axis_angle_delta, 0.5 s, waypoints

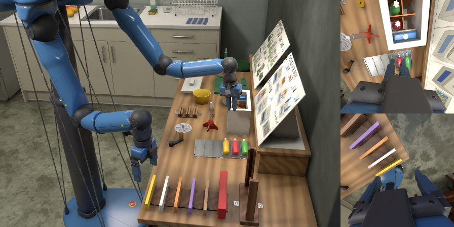R 520 -249 195, 0 0 -100, 0 -100 0, 94. L 619 336 182, 10 7 -99, 99 9 10, 16. Base. Camera 1141 -1042 1063, -45 72 -53, 86 52 -3

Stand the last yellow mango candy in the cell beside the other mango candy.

right position: -0.1 0.0 0.1
left position: 0.3 -4.3 -2.4; rotation: -0.27 0.19 0.94 19.5
base: 0.0 0.0 0.0
